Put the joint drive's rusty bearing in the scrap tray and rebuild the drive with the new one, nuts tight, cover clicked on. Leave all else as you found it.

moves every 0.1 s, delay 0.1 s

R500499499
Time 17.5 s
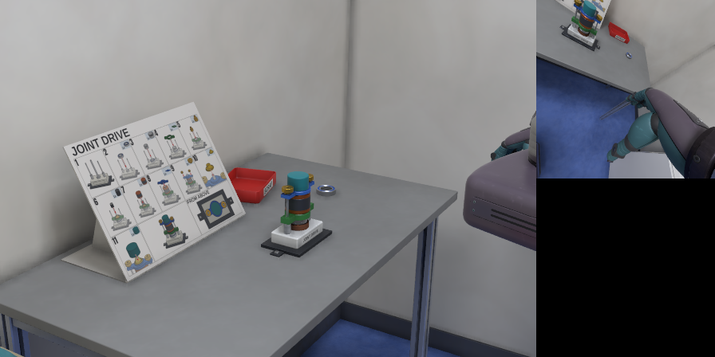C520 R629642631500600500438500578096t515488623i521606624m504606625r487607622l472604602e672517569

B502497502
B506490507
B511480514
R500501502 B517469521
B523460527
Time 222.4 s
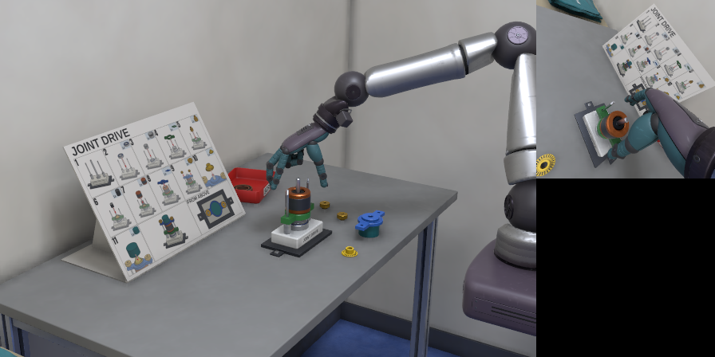C520 R516649654500600500400500496096t515490623i523603625m506604625r490541562l478540556e629575656

R519473504r500500502l500500502
R534483507r500500502e534498494
R550495511e548501494
R562505513500501500500e558505493
R567515514
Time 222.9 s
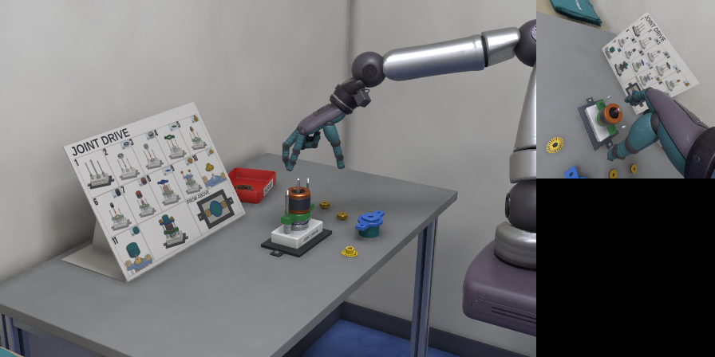C520 R528641656500600500400500497096t515490623i523602625m506604625r490541566l478539559e640574653

R567523514
R561533513
R553541511
R540546507
R527547505500500499500
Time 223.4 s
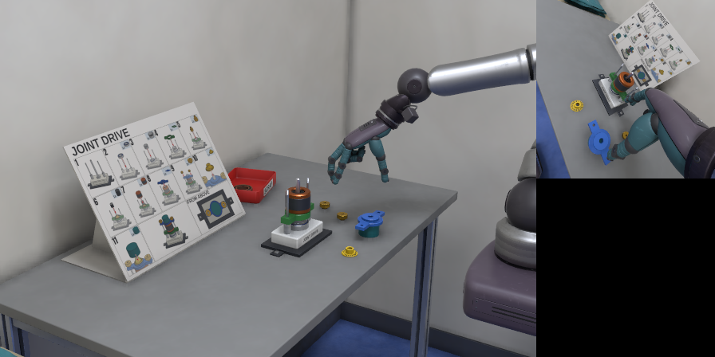C520 R553653661499600500400499497096t515490623i523602625m506604625r490541566l478539559e663579650

R516542502
R508536501
R504526500
R502517500
R501509500
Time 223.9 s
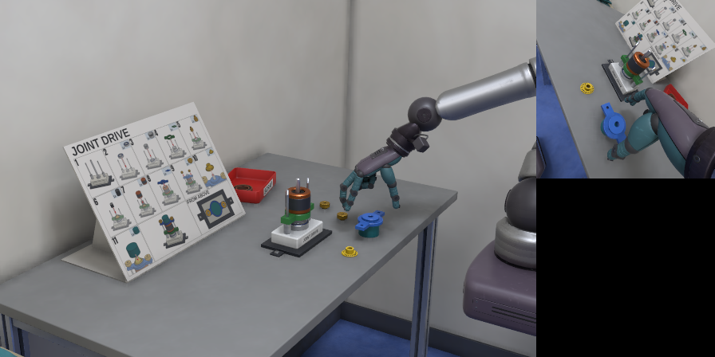C520 R558668662500600500400500497096t515490623i523602625m506604625r490541566l478539559e666582653

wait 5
R500499499
hold
hold
R500509499t500516501i500490500m500488500
R500517499
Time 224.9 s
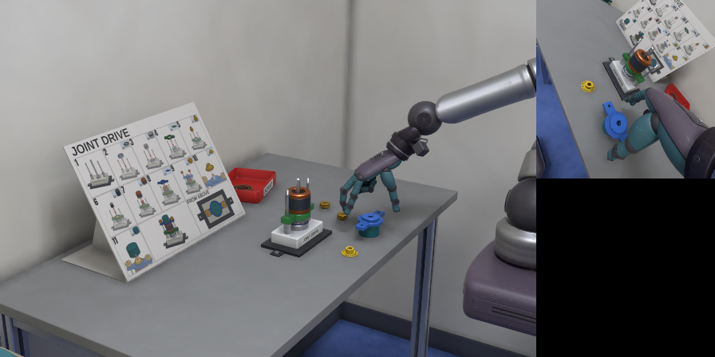C520 R558670662500600500400500498096t515490623i523602625m506604625r490541566l478539559e665582653

R500519499t500514500i500490499m500488500
R501513500t500511500i501491499m500488500
R501506500t500507500i501489500m500488500
Rt500508500i500487500m500488500
R500501499i500494500m500495500
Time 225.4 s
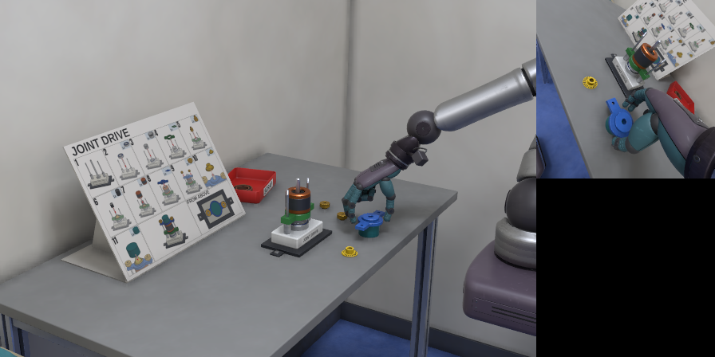C520 R558675663500600500400500497059t515511624i524585625m506584625r490541566l478539559e663583655

Rt500499500i500495500m501500500
Rt500505500i500499500m500498500r500500499
Rt501511499i499497500m500495499r500500497l501500498
Rt501516498i499495499m500493498
R501499500r500500497l501500497
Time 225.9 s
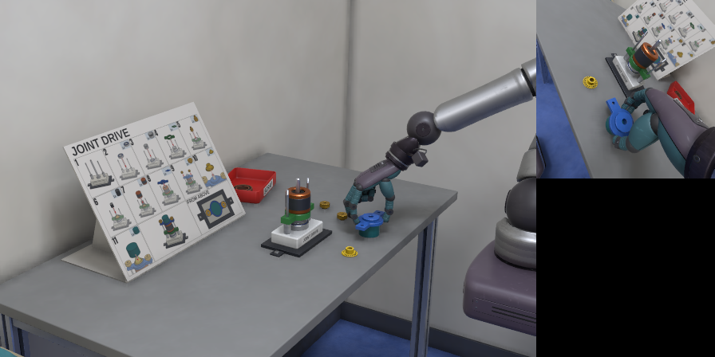C520 R558675662500600500400500498052t515513624i524580625m506580625r490541564l479539558e663583655

R501495500t501516498i499492499m500492498r500500497
R500488499m500492499r500500497l500500498
R499476499r500500497l500500498
R497465499r500500497l500500498e511498491
R492452498
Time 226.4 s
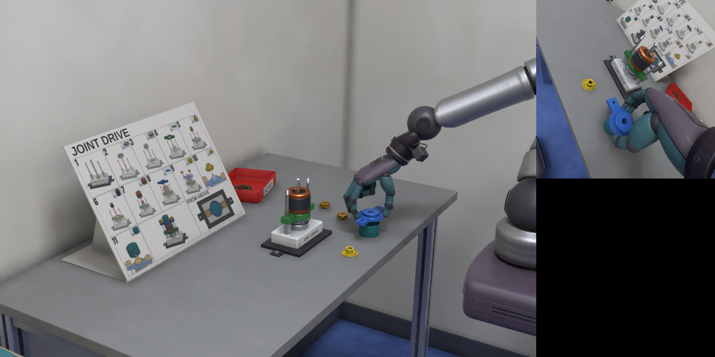C520 R558671662500600500400500498051t515514624i524580625m506580625r490540560l479540555e664582654

R485444496t500515498r500501497l500501498
R474442493
R463446491
R452456488r499501499l500501499
R444466487
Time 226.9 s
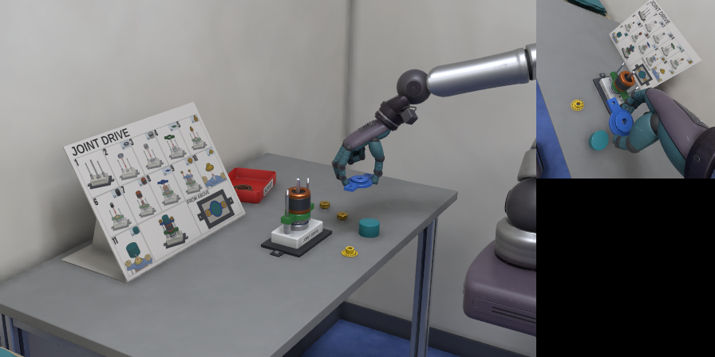C520 R549649661500600500400500498051t515514624i524580625m506580625r490541557l479541552e663579650

R441475486
R441481486r500501499l500501499
R447488487
R453494488
R463501491e464503508
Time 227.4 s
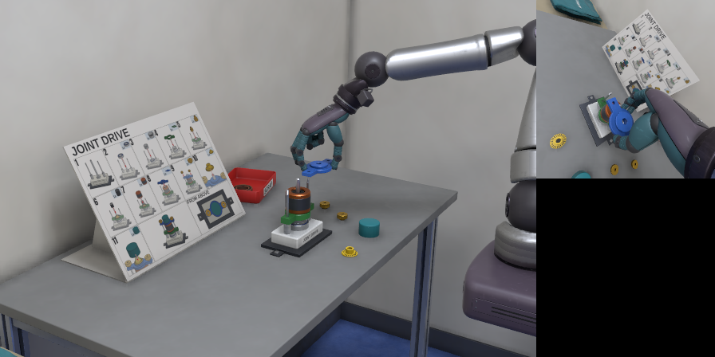C520 R525641656501600500400501497051t515514624i524580625m506580625r490542556l478542551e641573652

R473507493e473505508
R485509496e483505507
R493509498e491502503
Re496501502
hold
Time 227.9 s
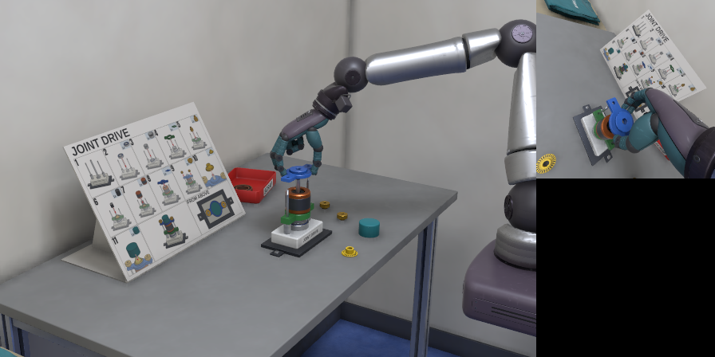C520 R516643654501600500400501497051t515514624i524580625m506580625r490543556l478542551e630574654

hold
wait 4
R502499500500499500500
hold
hold
hold
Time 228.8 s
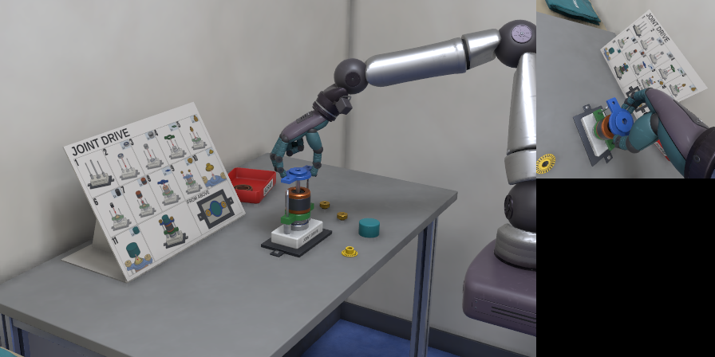C520 R516644654500600500400500497051t515514624i524580625m506580625r490543556l478542551e630574655

hold
R501501499
R500503499
R501507499
R501512499
R501517499
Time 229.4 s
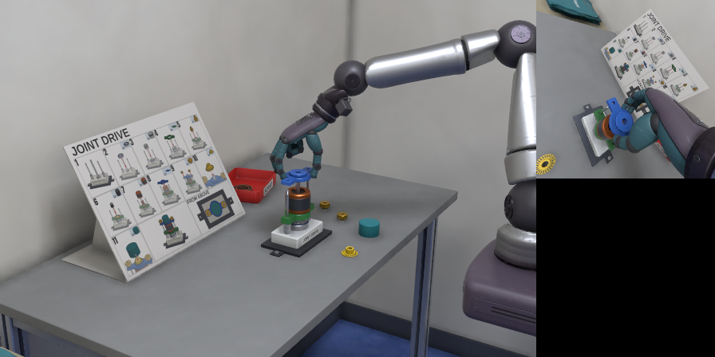C520 R516645654500600500400500497051t515514624i524580625m506580625r490543556l478542551e630575655

R501519499
R501516499
R501512500
hold
hold
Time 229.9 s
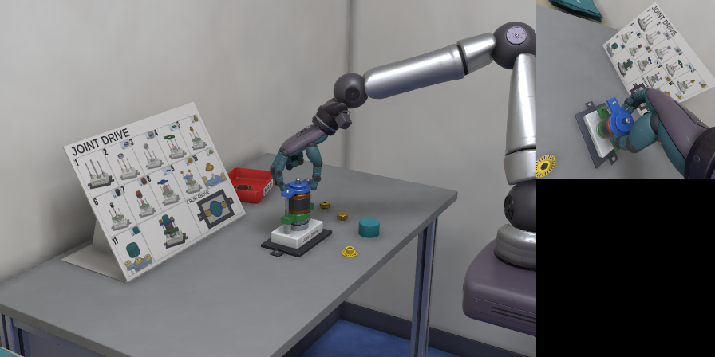C520 R516652654501600500400501497051t515514624i524580625m506580625r490543556l478542551e628575656

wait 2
Rt501508499i500496500m500496499
Rt500499500i500499500m500499500
Rt500498500i500502500m500502500
R501498499t500496500i500504500m500504500
R501494499t500491500i500511500m500511500r500499502l500499501
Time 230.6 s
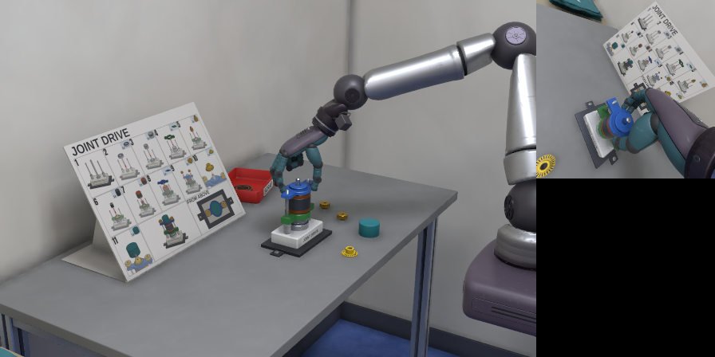C520 R516653654500600500400500497054t515511624i524580625m506581625r490543556l478542551e628576656

R501488499t500491500i500509500r500497503l501498505
R501479500t500494500m500506500r500498506l500499503
R502471501500499500500r500499504l501498505
R505470504500497500500l501499504
R509474508500495500500t500501500r500500502
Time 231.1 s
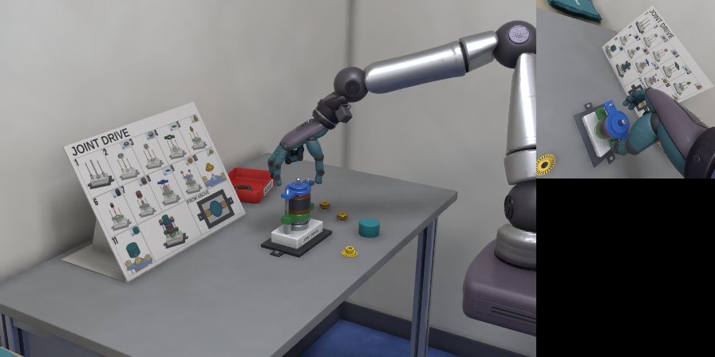C520 R516647654500600500400500497073t515502624i524590625m506591626r490540561l478540555e629575655

R518484518500490500500r500500502l500500502
R526494526500484500500r500500502l500500502
R533504535500480500500r500500502
R537511539500477500500r500500502e528545541
R538515540499476500500r500500502
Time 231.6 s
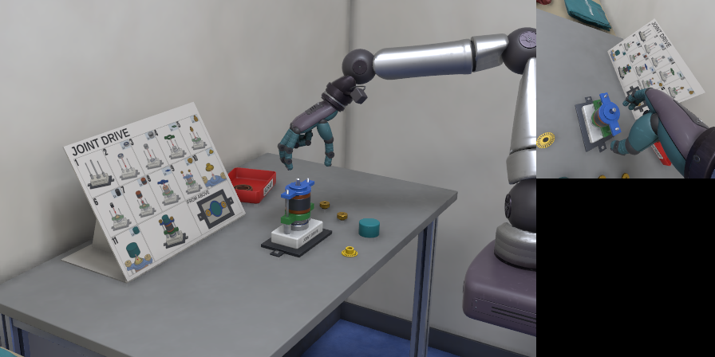C520 R523641661500600501402500481073t515503624i524591625m506591626r490540564l478539559e637581662

R538520540499476500500
R536528537500478500500
R532537533500480500500
R526545526500484500500
R520551520500488500500
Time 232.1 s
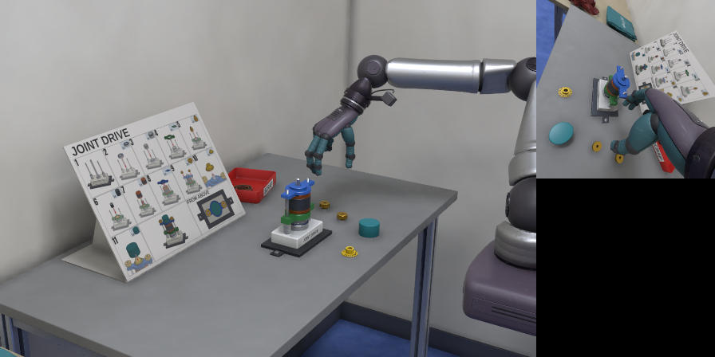C520 R538650677500600500413500451073t515503624i524591625m506591626r490540566l479539560e647599676

R513551513500492499500e504532515
R509547508500495499500
R505539503
R503531501501498500500
R502522499
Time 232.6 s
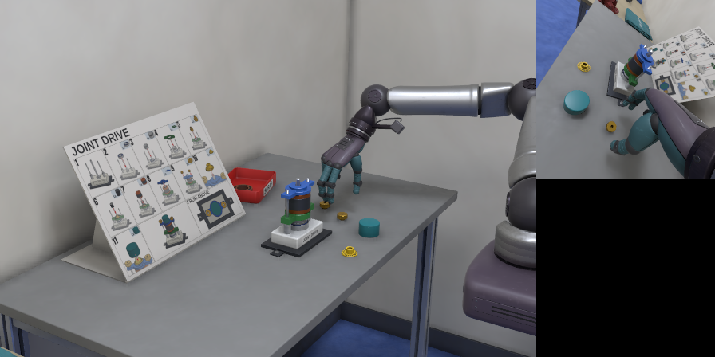C520 R544670683500600499420500440073t515503624i524591625m506591626r490540566l479539560e649612682

R500514499
R500508499
hold
hold
hold
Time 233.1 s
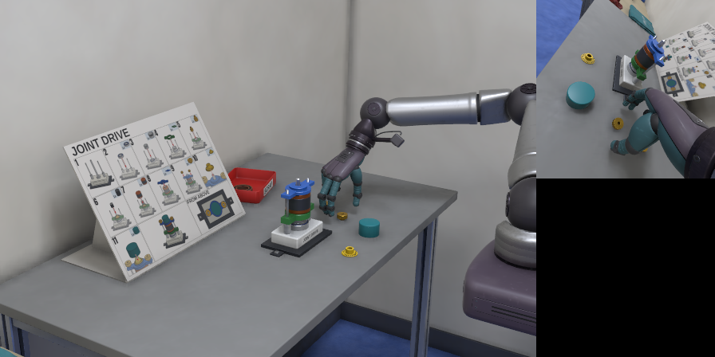C520 R544677683500600500420500439073t515503624i524591625m506591626r490540566l479539560e649615683

hold
hold
hold
R500498498
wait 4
R500507499t500513500i500487500m500488500
R501514499
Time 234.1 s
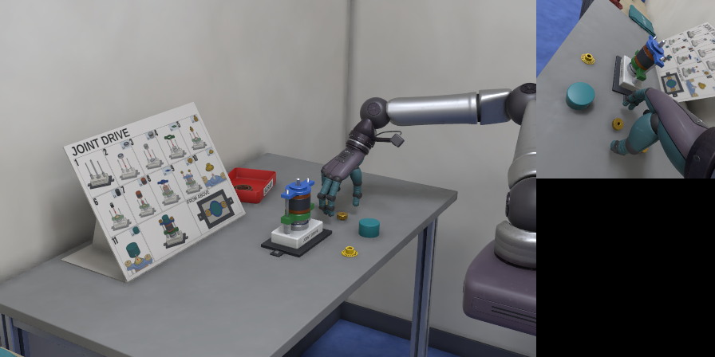C520 R544677683500600500420500439072t515503624i524590625m506591626r490540566l479539560e649615682

R501515499t500512500i500488500m500488500
R501511499t500510500i500488500m500488500
Rt500509500i500488500m500487500
Rt500509500i500488500m500487500
Rt500510500i500495500m500494500
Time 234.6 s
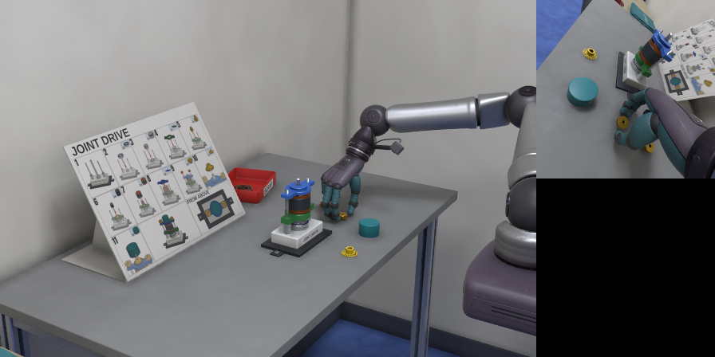C520 R544681683500600500420500439032t515522624i524568625m506569626r490540566l479539560e649617683

Rt500509500i500495500m500494500
Rt500501499m500497499
Rt501504498i499495499m500494498r500500498l500500498
Rt501508497i499494498m500493497r500500497
Rt501510497m500495498l501500497
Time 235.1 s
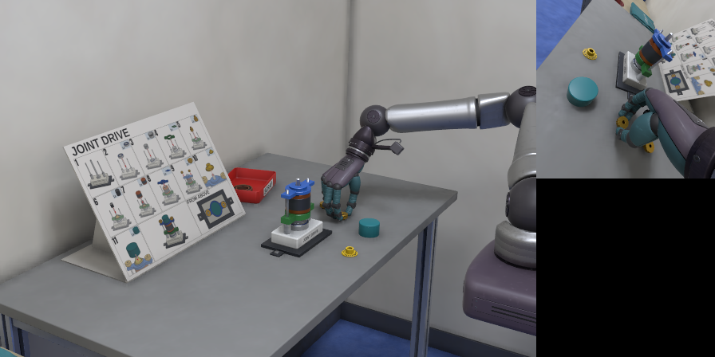C520 R544681683500600500420500439019t515528624i524562625m506562625r490540565l478539559e649617683

R500494499t500510498m500495498r500500497
R500487499t500508498r500500497l501501497
R500473499t500506499i500498500m500496499
R499461497r500500497l500500498e500487495
R496447494500498500500l500500498
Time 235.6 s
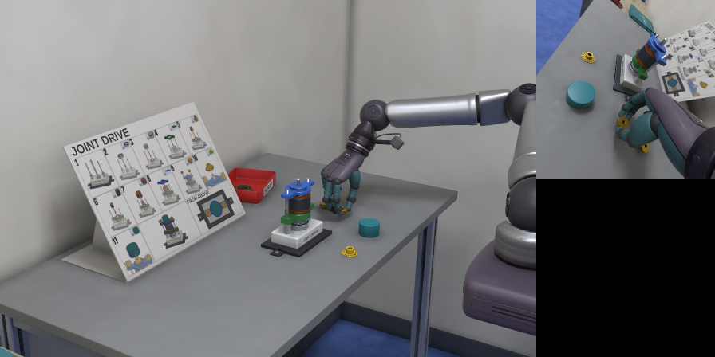C520 R544677683500600500420500440018t515528624i524561625m507562625r490540561l479540555e649615683

R492438489500496500500i499497499r500501497l500500498
R485435482500493500500
R479439474500490500500l500501498
R472448465500487500500
R466458459500485500500r499501499e456488498
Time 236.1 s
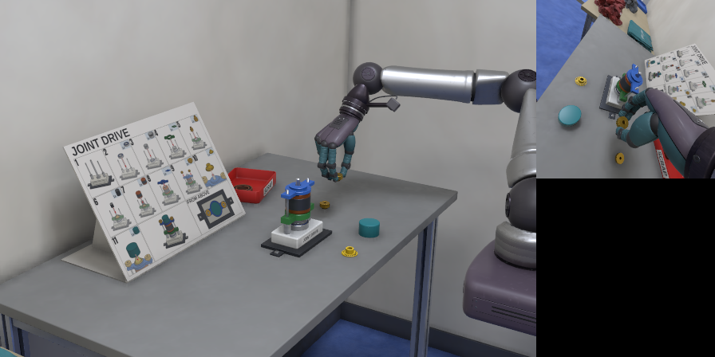C520 R539652677500600500426500433018t515528624i524561625m507562626r490541557l478541552e644606680

R462470454500483500500e450494499
R460479451500482500500e445499499
R459486450500481500500r500502499
R460490451500482500500
R464495456499484500500
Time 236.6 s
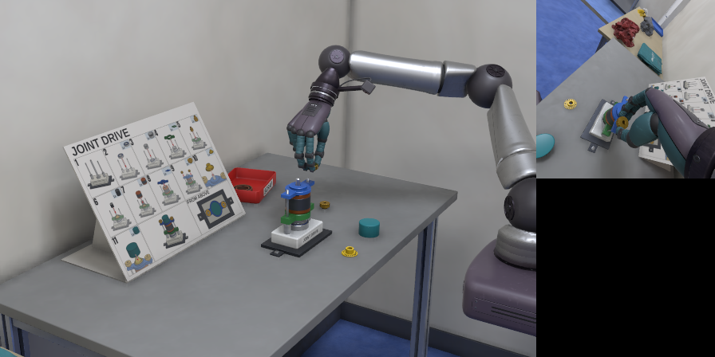C520 R522642659500600500444500417018t515528624i523561625m507562626r490542556l478541551e624603679

R469500461499486500500
R476507470500489500500
R483513478500492500500
R490515487500495501500
R496512493
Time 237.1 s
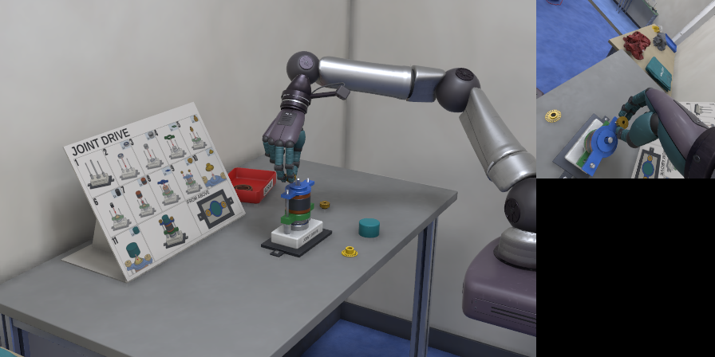C520 R511644645501600500460500408018t515528624i523561625m507562626r490543556l478541551e606604676

R499507498
R501503499
hold
hold
hold
hold
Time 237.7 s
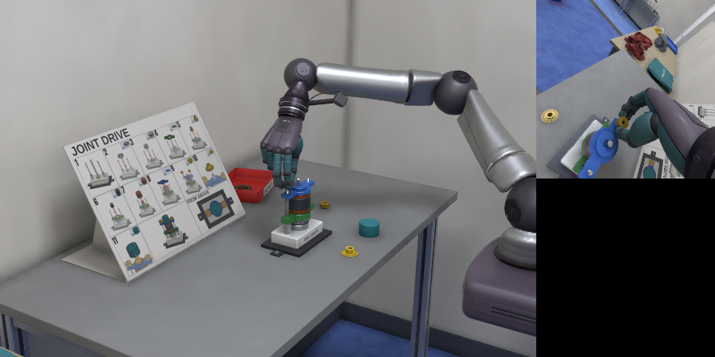C520 R510646644500600500461500408018t515528624i523561625m507562626r490543556l478541551e605606676

hold
Rt499506498i500498499
R502499500
hold
hold
R501499500
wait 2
R501502499
R501504498
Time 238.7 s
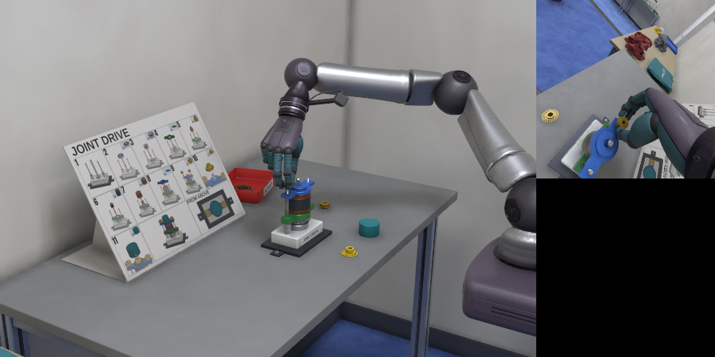C520 R510646644500600500461500408019t515528624i524561625m507562626r490543556l478541551e605606677

R501505498
R501504499
R501503499
R501503500500503500500e501503502
R501502500500520500500e517491501
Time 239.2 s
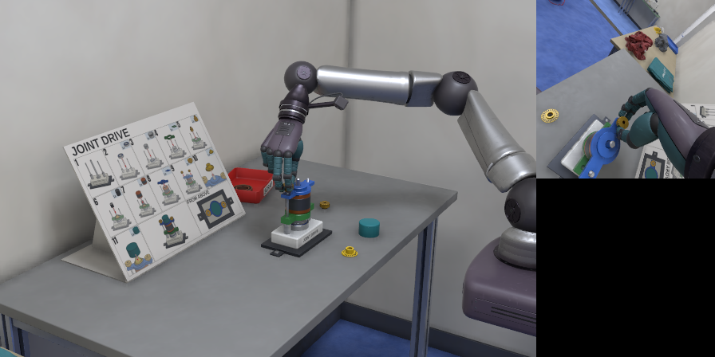C520 R510648644500600500461500408019t514528624i524561625m507562626r490543556l478541551e605606677

R501501499500540500500t501507499m499495498
R501500499501555500500t501508499l500501500
R502500499500562500500t502509499i499498500m499494498e544438468
R501500499500563500500t502510498i499497500
R502501499500564501500m500494497
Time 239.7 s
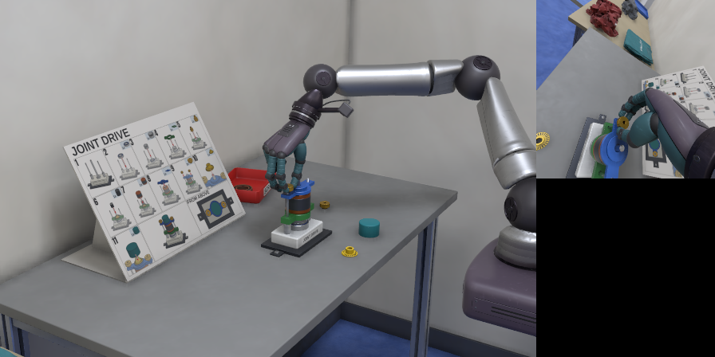C520 R510649644501600501420501439018t514528624i524561625m506562625r490543556l478542551e617594673

R502502499500564500500
R502502499500564500500i500497499m500493497
R502501499500563500500e483451400
R502500499501561501500
R503499499501561501500
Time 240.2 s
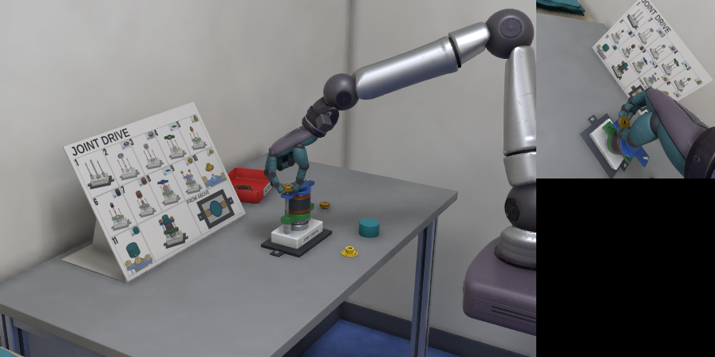C520 R510649644502600499403502525017t514530624i524560625m506563625r490543556l478542551e619565638

R503499499501562501500e470496467
R502499499502564501500
R502499499502564500500t502506498i499495498
R502499499502549500500
hold
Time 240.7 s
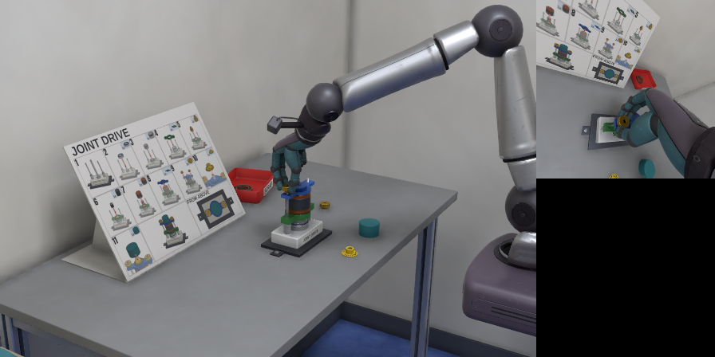C520 R510649644500600499457501590017t515530624i524562625m506563625r490543556l478542551e607563623

hold
R502499498
R502499498500501499500
hold
hold
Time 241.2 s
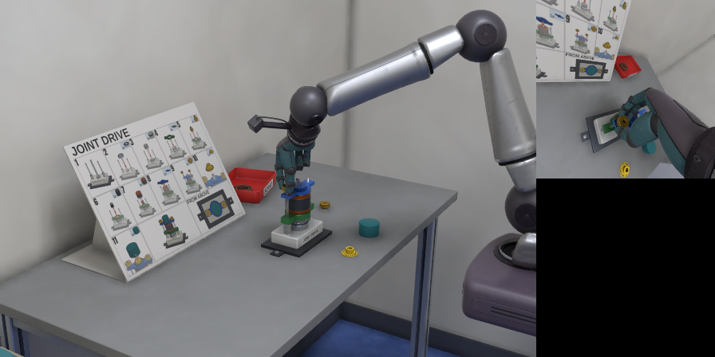C520 R510649644500600500480500598017t516530623i524562625m506563625r490543556l478542551e601565623

hold
R501499500500500500500
Rt499507499
hold
hold
R501499500
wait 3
R502500499500478500500t499506498i499496499m500495498
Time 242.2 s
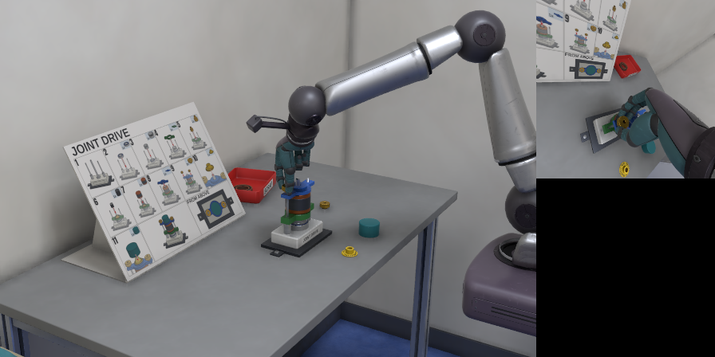C520 R510649645500600500481500598017t515529624i524561625m506562625r490543556l478542551e600565623

R502500497499456500500t500502499i500499499m500498499
R503500497499441500500t500499500i500501500m500501500
R503500498500438501500t500497500i500503500m500503500
R496499503500451501500t500494500i500504500m500504500e524499516
R485498511500470502500t500485501i500516500m500516500r500500503l500500502
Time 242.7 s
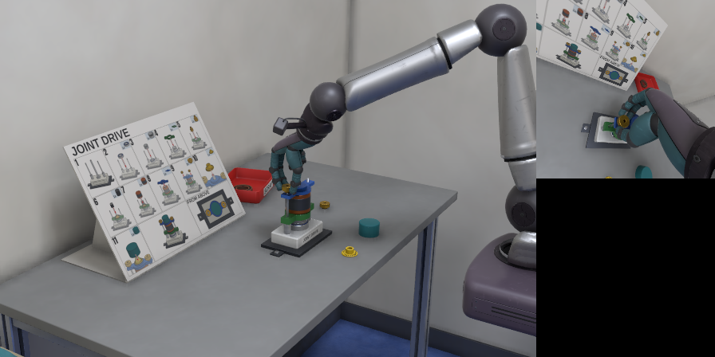C520 R510649644501600499433501574021t516528624i524564625m505565625r490543556l478542551e611561623

R478497512500487501500i499519500m500517500r500498506l501498505
R478498505t499490500i499513500m501512500r500499504l500498503
R481499500t499498499r500498505l501498505
R483499500t500505499i500499500m501500500r500499504
R484499505t500508500r500498503l501499504
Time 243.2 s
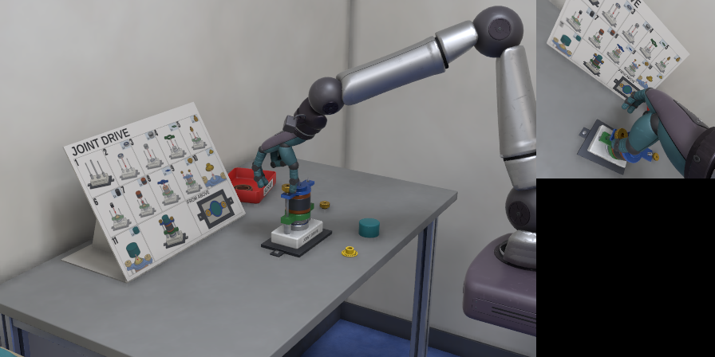C520 R503649646501600500416501554061t515506624i524582625m506581625r490542561l478540556e610564630

R487499510t500510500r500500502
R494499513t498510500r500500502
R502499514t497509500
R510499514
R514499513t497502500
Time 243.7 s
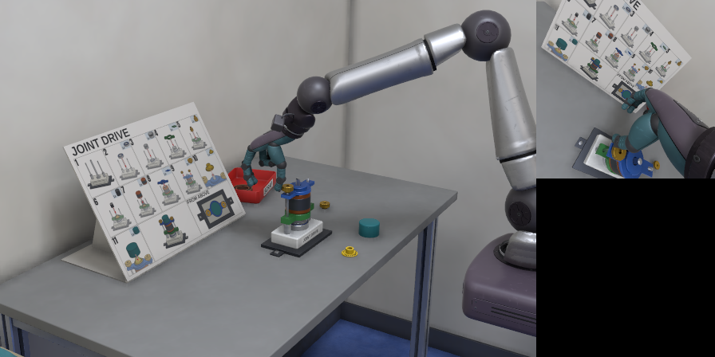C520 R498649649501600500416501554051t516516624i524581625m507581625r490540566l479539560e606566633

R517500509t496498500
R518500505t496495500
R517500498t496492500
R514500492t498490500
R509500487t500489501
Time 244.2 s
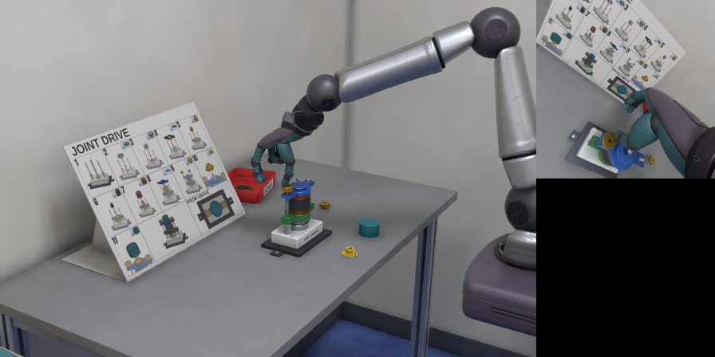C520 R504648653500600500416500554045t513521624i524581625m507581625r490540566l479539560e611564632

R503500484t502490501
R496500484t504491501
R490500484t506494500e491503503
R485500489t508498501
R483500495t509503501
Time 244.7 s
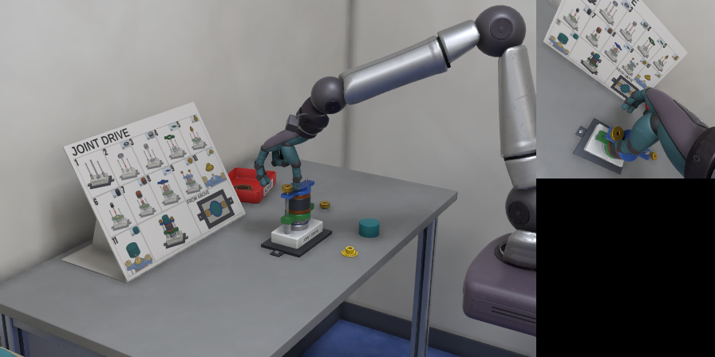C520 R505649648501600500416500554061t508505624i524581625m507581625r490540566l479539560e611563629

R484499502t508508501
R487499508t505512500
R493498512t502513500
R502499514t499510500
R509499513t497505500
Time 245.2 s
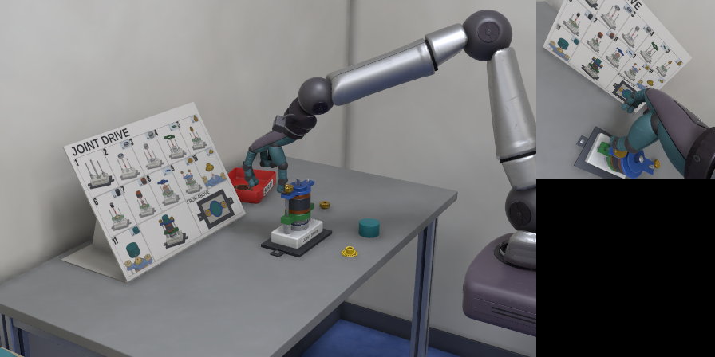C520 R498649648501600500416501554055t520511624i524581625m507581625r490540566l479539560e606566633

R514499511t496501500
R516499508t495497500
R518500505t493494500
R517501498t493490500
R515501492t494487501
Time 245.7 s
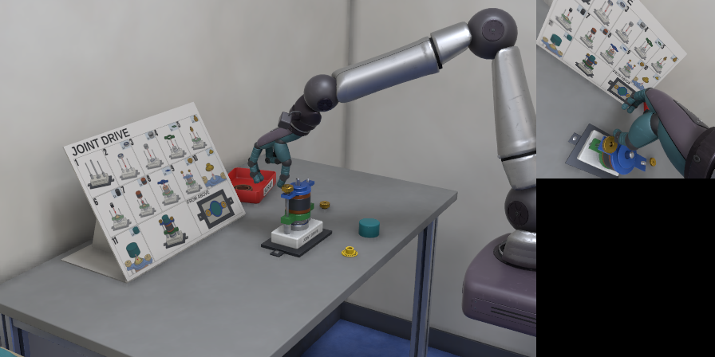C520 R502648653500600500416500555043t518523624i524581625m507581625r490540566l479539560e610565633

R509501487t498486501
R503500484t501488500
R496500484t503491500
R490500485t505495500
R485499489t507499501
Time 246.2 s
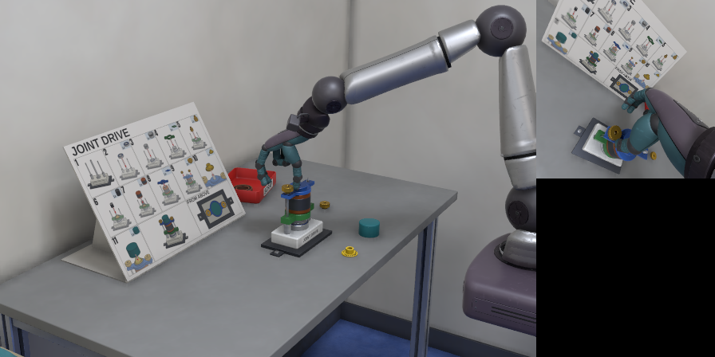C520 R505649649500600500416500554059t509507624i524581625m507581625r490540566l479539560e612563630

R483499495t508504501
R484499502t508508501
R487499508t505512501
R494499513t502513500
R502499513t499510500
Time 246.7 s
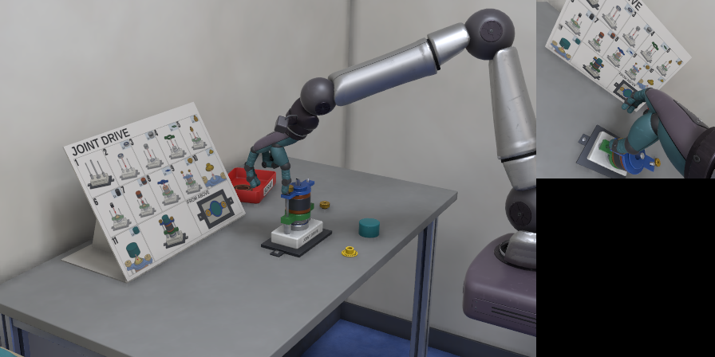C520 R499649647501600500416501554059t519507625i524581625m507581625r490540566l479539560e607565632

R509499513t497506499e507500505
R513500512t495504499e510498504
R516500509t495500500
R518500505t493496500
R517500498t493493501
